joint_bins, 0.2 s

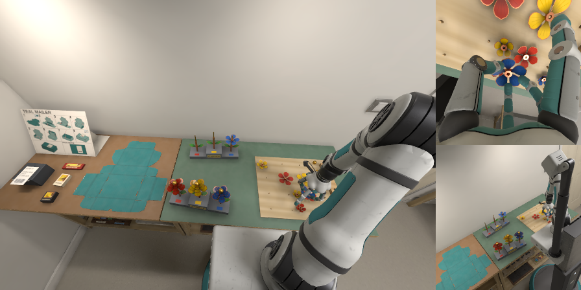R joints 36 29 125 -1 26 87, 402 -247 109, 0 -1 -100, -52 -85 1, 39, tips 0 -26 146, 97 -32 141, 16 23 146, -17 23 146, -99 -32 140. Torso joints 802. Base. Camera 19 190 895, 64 4 -76, 7 -100 0

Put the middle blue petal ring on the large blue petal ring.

106 122 126 129 137 137 58 128 128 128 128 128 128 128 128 128 128 128 128 128 128 128 128 128 128 128
